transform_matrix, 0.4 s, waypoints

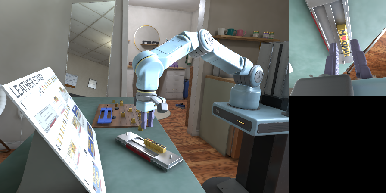R 695 264 88, 0 -1 -100, -87 -49 1, 21. Base. Camera 843 825 312, -24 -95 -21, -97 24 4
matrix: 0.492 -0.871 -0.004 0.695 -0.871 -0.492 -0.011 0.264 0.008 0.009 -1.000 0.088; gripper: 0.021
base: 0.000 0.000 0.000

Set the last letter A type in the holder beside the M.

matrix: 0.500 -0.866 -0.007 0.695 -0.866 -0.500 -0.003 0.264 -0.001 0.007 -1.000 0.088
base: 0.000 -0.033 0.000
